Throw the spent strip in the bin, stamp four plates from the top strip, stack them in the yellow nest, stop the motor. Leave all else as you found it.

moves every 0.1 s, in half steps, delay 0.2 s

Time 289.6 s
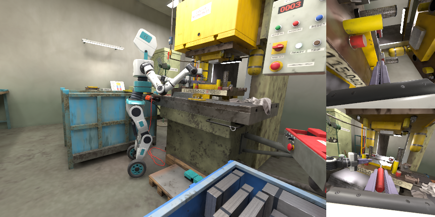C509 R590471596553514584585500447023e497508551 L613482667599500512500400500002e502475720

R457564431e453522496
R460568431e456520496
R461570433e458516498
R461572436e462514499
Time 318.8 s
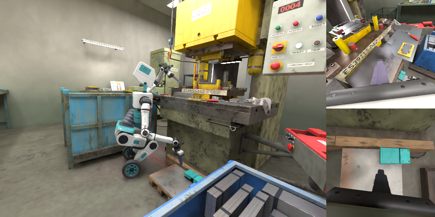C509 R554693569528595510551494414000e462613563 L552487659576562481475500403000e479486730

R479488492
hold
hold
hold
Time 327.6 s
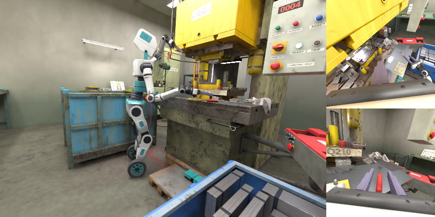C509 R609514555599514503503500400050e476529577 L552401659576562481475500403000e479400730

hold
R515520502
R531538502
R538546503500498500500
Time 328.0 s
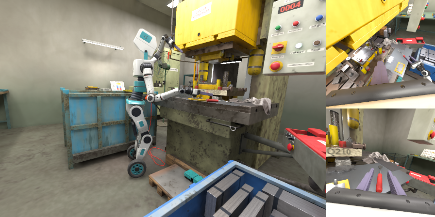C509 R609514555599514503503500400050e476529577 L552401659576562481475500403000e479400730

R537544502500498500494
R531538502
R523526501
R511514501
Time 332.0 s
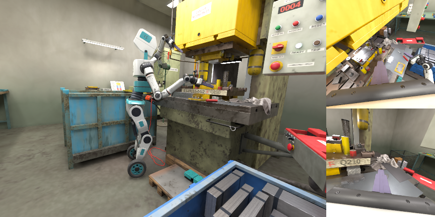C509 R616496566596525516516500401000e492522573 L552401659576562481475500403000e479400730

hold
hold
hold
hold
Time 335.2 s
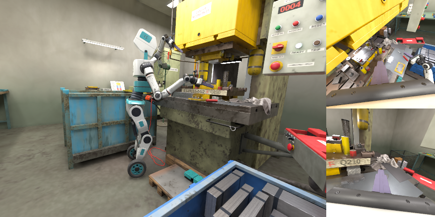C509 R616496566596525516516500401000e492522573 L552401659576562481475500403000e479400730

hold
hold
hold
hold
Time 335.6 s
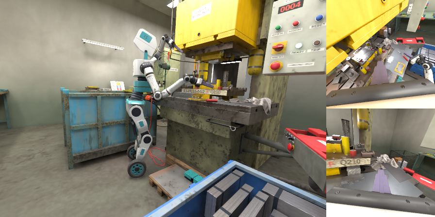C509 R616496566596525516516500401000e492522573 L552401659576562481475500403000e479400730

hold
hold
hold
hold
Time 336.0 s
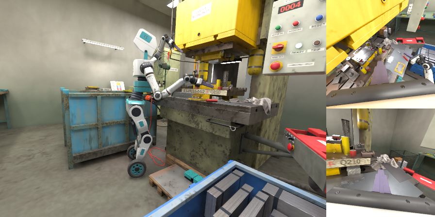C509 R616496566596525516516500401000e492522573 L552401659576562481475500403000e479400730

R492520488500504497515
R484544476500508492539
R476562468501512489500
R474568462502514487540
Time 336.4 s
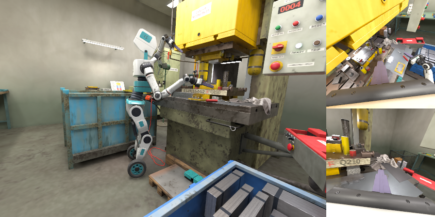C509 R615497565596524515515500401000e491523574 L552401659576562481475500403000e479400730

R478560466501512489540
R483544475500510492523
R492522488
hold
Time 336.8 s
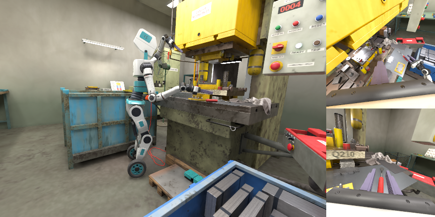C509 R610511558599516507507500400046e478529577 L552401659576562481475500403000e479400730

R500500500
hold
hold
hold
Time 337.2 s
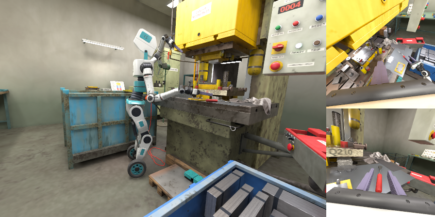C509 R609514556599514504504500400050e476529578 L552401659576562481475500403000e479400730

hold
R501500501
hold
hold
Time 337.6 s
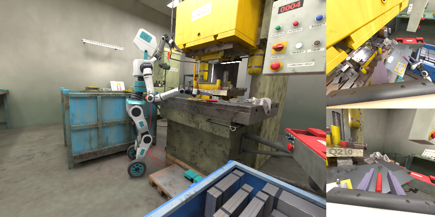C509 R609514556599514504504500400050e476529578 L552401659576562481475500403000e479400730

hold
hold
hold
hold
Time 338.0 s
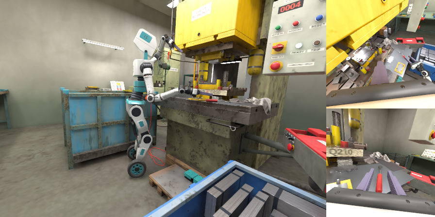C509 R609514556599514504504500400050e476529578 L552401659576562481475500403000e479400730

hold
hold
hold
hold
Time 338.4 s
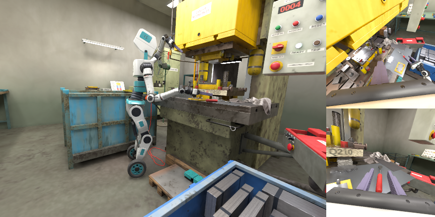C509 R609514556599514504504500400050e476529578 L552401659576562481475500403000e479400730

hold
hold
hold
hold
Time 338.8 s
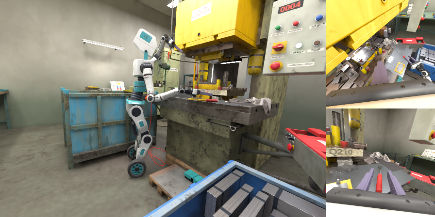C509 R609514556599514504504500400050e476529578 L552401659576562481475500403000e479400730

hold
hold
hold
hold
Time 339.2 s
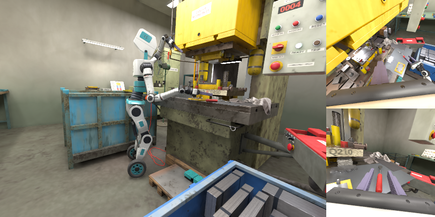C509 R609514556599514504504500400050e476529578 L552401659576562481475500403000e479400730

hold
hold
hold
hold
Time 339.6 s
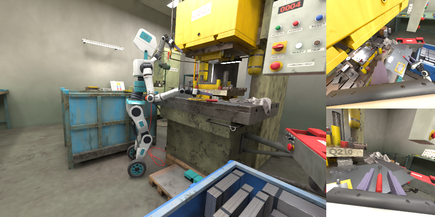C509 R609514556599514504504500400050e476529578 L552401659576562481475500403000e479400730

hold
hold
hold
R514520501
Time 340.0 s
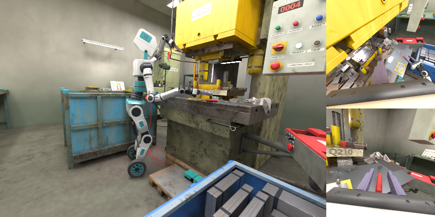C509 R609514556599514504504500400050e476529578 L552401659576562481475500403000e479400730

R530538503
R537546505
R532544503500498500494
R527536503
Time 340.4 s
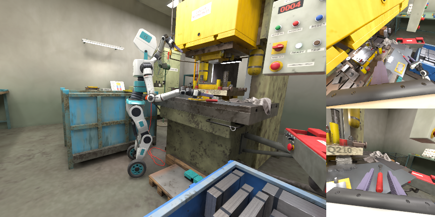C509 R612518557599514504504500400050e477529578 L552401659576562481475500403000e479400730

R521526500
R513514499
hold
hold
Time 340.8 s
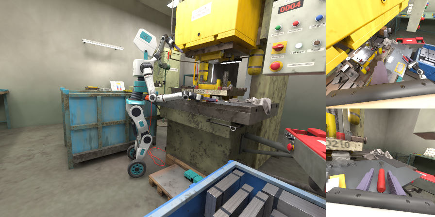C509 R618526557599514505505500400049e480528575 L552401659576562481475500403000e479400730

R499500501500500500460
R499502501500500500460
R501502501500500500475
R500502500
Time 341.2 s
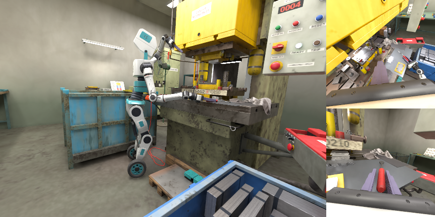C509 R619526557599514505505500400024e481527575 L552401659576562481475500403000e479400730

hold
hold
hold
hold
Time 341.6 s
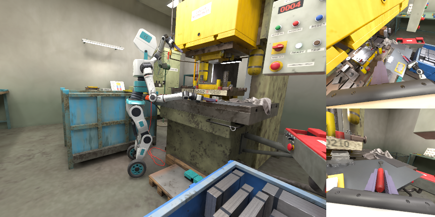C509 R619526557599514505505500400023e481527575 L552401659576562481475500403000e479400730

hold
hold
hold
R503488503498500510500
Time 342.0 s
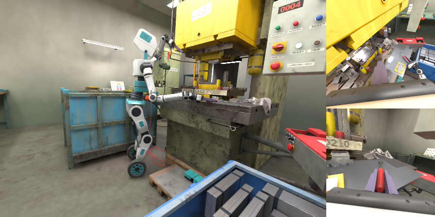C509 R619526557599514505505500400023e481527575 L552401659576562481475500403000e479400731

R505474503498500518500
R504458502499500523500
R501444501499498517500e541484504
R491422505500494506500e526486490
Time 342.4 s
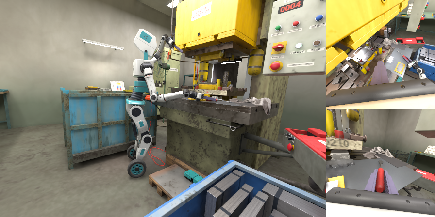C509 R619524558598521505505499400024e484527578 L552401659576562481475500403000e479400730

R481400512502490493500e511490479
R477404534502486490500e508494485
R483410556502484490500e512494495
R486416569502482490500e517492501
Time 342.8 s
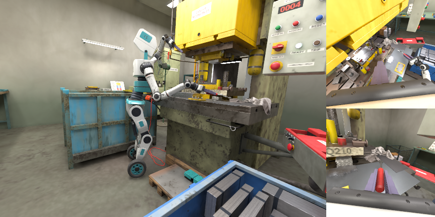C509 R617509559595529509509500400023e490524576 L552401659576562481475500403000e479400730

R488416573502482490500
R487418576502482490500
R489420577502480490500
R494426583502476493500
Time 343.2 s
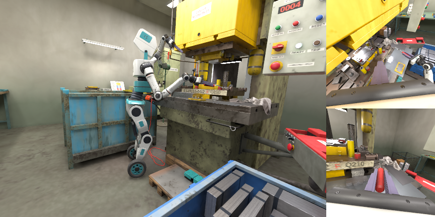C509 R614490573595522521522500402023e494522576 L552401659576562481475500403000e479400730

R501432588503474495500e542476508
R509440594503470495500e546472512
R514450600502466496500e548468511
R520462597500466497500e549464510
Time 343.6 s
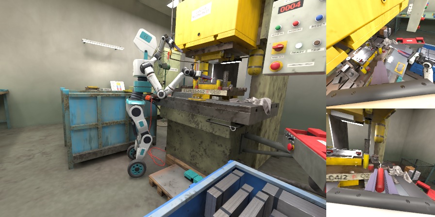C509 R613474591591517537538500407023e502518576 L552401659576562481475500403000e479400730

R525472596500466497500e547460514
R530482597501464499500e548458521
R534488598501466499500e549454528
R540498598500470500500e546454536
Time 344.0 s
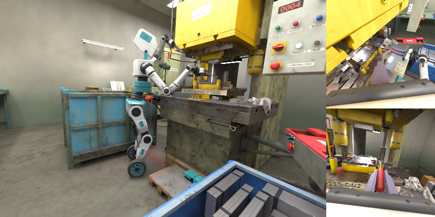C509 R617465612579515559560500420023e512510579 L552401659576562481475500403000e479400730

R542504597500474500500e542452540
R546514593500480500500e536454546
R549522590500484500500
R551528586501488499500
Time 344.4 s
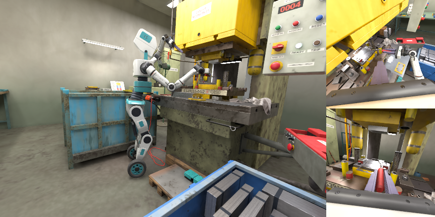C509 R625464634562515577578500437023e523499586 L552401659576562481475500403000e479400730

R550530579500492500500
R539526562500494500500
R527518543
R516510521500500500500
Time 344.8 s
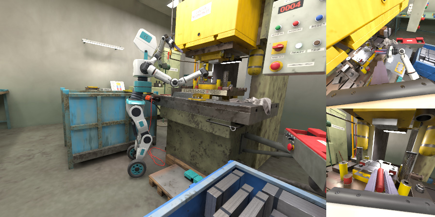C509 R636469652554514583584500446023e530488595 L552401659576562481476500403000e479400730

R507504507
hold
hold
hold
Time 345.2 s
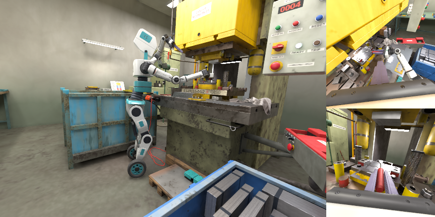C509 R640472658553514584585500447023e532482598 L552401659576562481475500403000e479400730

hold
R500502500
R505510509
R510520518501498499500
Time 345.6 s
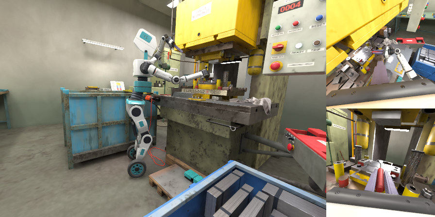C509 R640472658553514584585500447023e532482598 L552401659576562481475500403000e479400730

R512524519
R509522513
R504518507
R501514504
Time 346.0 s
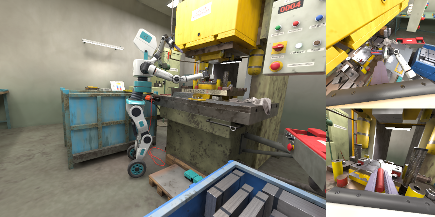C509 R641476661552514584585500448023e533480600 L552401659576562481475500403000e479400730

R501508501
R500502500
R500480500
R497456497
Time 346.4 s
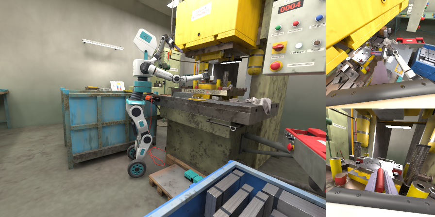C509 R642478662552514584585500447023e533479600 L552401659576562481475500403000e479400730

R488436487503502497500
R473436473503504497500e489534491
R454450452503506497500e477562480
R440462436503508497500e469576466
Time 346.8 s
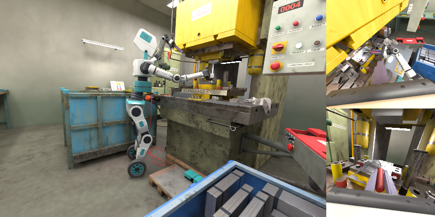C509 R641471661553515584585500447023e533479599 L552401659576562481475500403000e479400730

R432476427501508499500e466572456
R431480423e467556454
R433490420
R438498419
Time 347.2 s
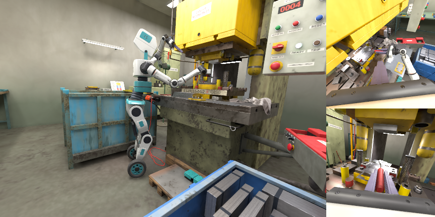C509 R629463648558515580581499441023e527493593 L552401659576562481475500403000e479400730

R439504417503496500500
R438506416e469528453
R439506415501496499500e468526456
R439506415501494499500e467520454
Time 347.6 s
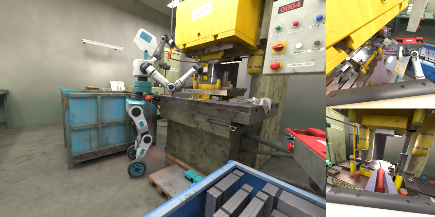C509 R615462631557514581582500442023e520502581 L552401659576562481475500403000e479400731

R441510413501494499500e466518453
R442516415e463520456
R442524418501496499500e460522461
R443530419e458520465
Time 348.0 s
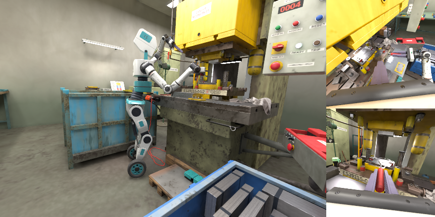C509 R602464613554514583584500445023e513506571 L552401659576562481475500403000e479400731

R446536419501498499500e456522469
R449544422501498499500e455522473
R452552425e454522479
R454560428e454520482
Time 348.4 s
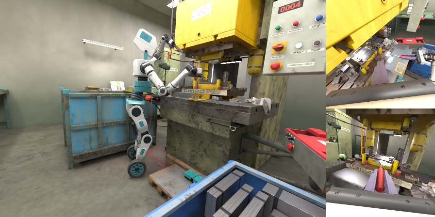C509 R590471595553514584585500447023e504511563 L552401659576562481475500403000e479400731

R457564431e451520482
R458568433e441514470
R460570434e442510469
R461572436e444506470
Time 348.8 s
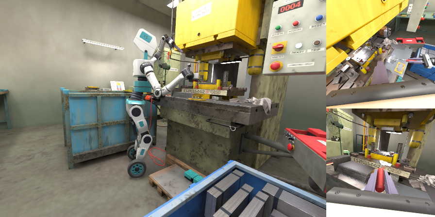C509 R580483580552514584585500447023e493516559 L552401659576562481475500403000e479400731

R466576447e448504475
R471576459
R480564475
R489548488
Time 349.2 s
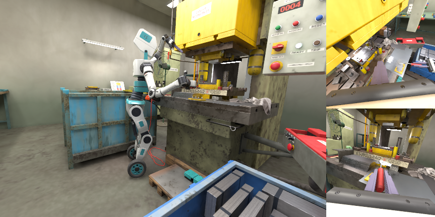C509 R571500566552514584585500447023e481517553 L552401659576562481475500403000e479400731

R495526497
hold
R500498500
hold
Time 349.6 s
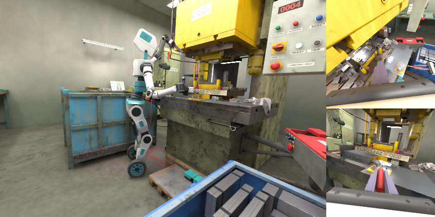C509 R568511563552514584585500447023e477519553 L552401659576562481475500403000e479400731

hold
hold
hold
hold
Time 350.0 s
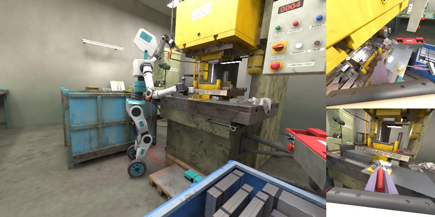C509 R568511563552514584585500447023e477519553 L552401659576562481475500403000e479400731

hold
hold
hold
hold
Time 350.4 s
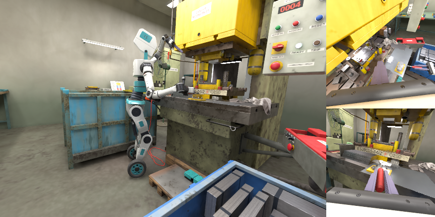C509 R568511563552514584585500447023e477519553 L552401659576562481475500403000e479400731

hold
hold
hold
hold
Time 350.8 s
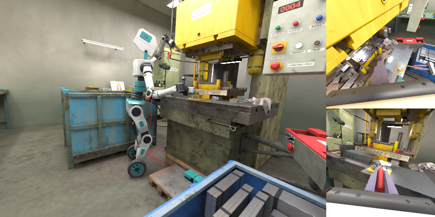C509 R568511563552514584585500447023e477519553 L552401659576562481475500403000e479400731

hold
hold
hold
hold
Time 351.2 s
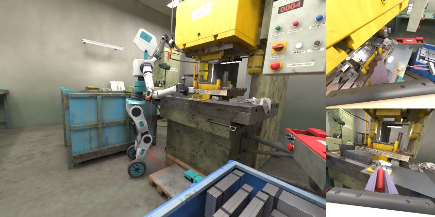C509 R568511563552514584585500447023e477519553 L552401659576562481475500403000e479400731

hold
hold
hold
hold
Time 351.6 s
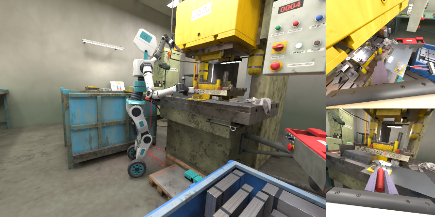C509 R568511563552514584585500447023e477519553 L552401659576562481475500403000e479400731

hold
hold
hold
hold
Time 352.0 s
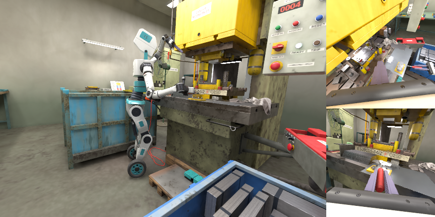C509 R568511563552514584585500447023e477519553 L552401659576562481475500403000e479400731

hold
hold
R500500500
R499514501
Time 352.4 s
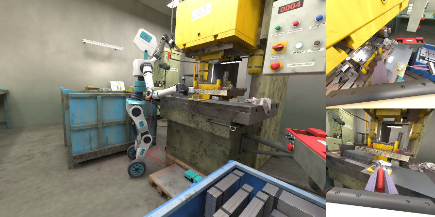C509 R568511563552514584585500447023e477519553 L552401659576562481475500403000e479400731

R499528501501498499500
R497532500
R496528498501500499500
R500518497
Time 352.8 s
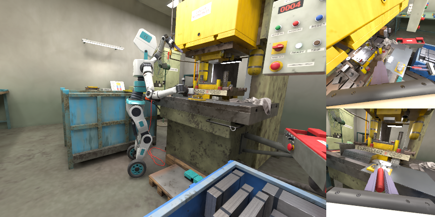C509 R568514563552514584585500448023e476519553 L552401659576562481475500403000e479400731

R506508497
R505504503
R502504509
R497502508
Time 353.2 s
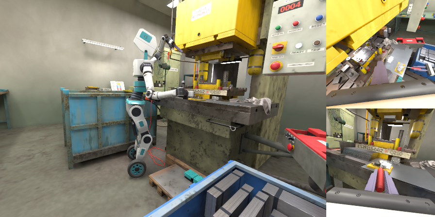C509 R568518562552514584585500448023e476519553 L552401659576562481475500403000e479400731

R493504504
R495504497
R496502493
R500504494
